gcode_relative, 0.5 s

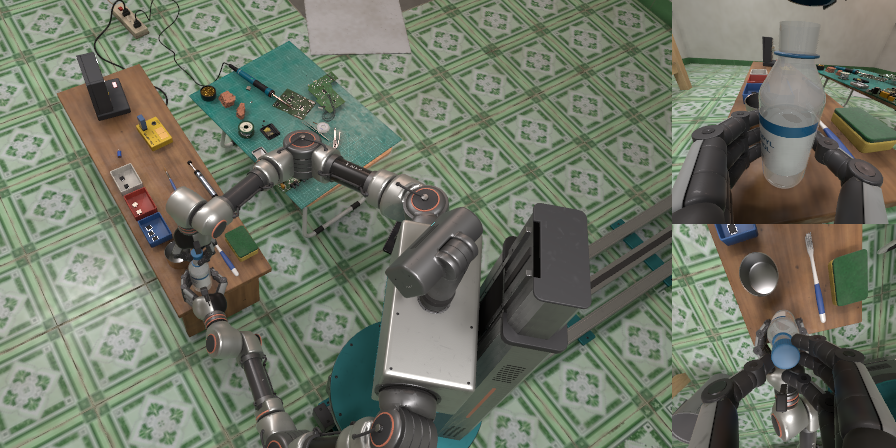R 625 -176 483, 0 0 -100, -84 -54 0, 24, tips 0 -19 144, 23 17 146, 0 23 146, -23 3 145. L 631 -177 352, 52 -83 -18, -85 -53 0, 48, tips 0 36 145, 23 -27 146, 0 -29 146, -23 -29 146. Base. Camera 247 589 1983, 2 -53 -85, -98 -16 8

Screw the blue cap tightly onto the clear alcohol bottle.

T1 G91 G1 X1.2 Y4.1 Z-10.9 A0.0 B0.0 C0.0 S9.1
T2 G91 G1 X0.0 Y0.0 Z0.0 A0.0 B0.0 C0.0 S33.2
